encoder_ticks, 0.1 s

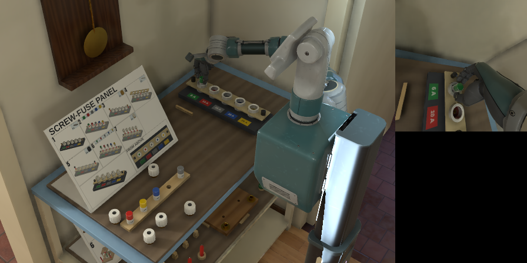R joints 75 57 -87 79 50 -59 65, 654 -377 91, 0 1 -100, 87 -50 0, 29, tips 14 25 124, 24 68 125, 6 69 125, -10 41 61, -22 40 56. Torso joints 679. Base. Camera -354 931 1309, 46 -58 -67, -79 -62 0
2902,2697,1064,2951,2620,1372,2786,29,14,25,124,24,68,125,6,69,125,-10,41,61,-22,40,56,679,0,0,2048

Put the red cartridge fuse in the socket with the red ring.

2902,2697,1064,2951,2620,1372,2786,29,14,25,124,24,68,125,6,69,125,-10,41,64,-21,40,59,679,0,0,2048
